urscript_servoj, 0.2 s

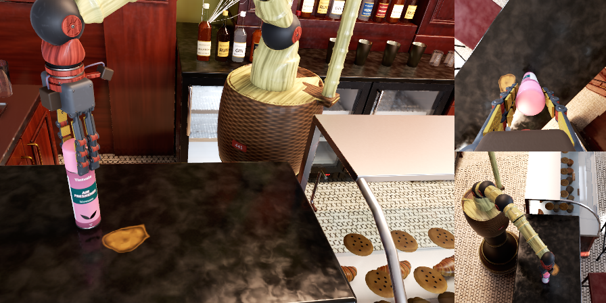R joints 2 41 16 52 0 69 0, 802 -34 186, 0 -1 -100, -3 -100 1, 55. Torso joints 458. Camera 1161 554 656, -70 -44 -56, -58 81 10
servoj([0.0424, 0.7212, 0.2867, 0.9129, -0.0087, 1.2094, -0.0053])
rq_move(148)
set_torso([0.458])

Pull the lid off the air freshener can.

servoj([0.0431, 0.7262, 0.2907, 0.9135, -0.0082, 1.1998, -0.0064])
rq_move(159)
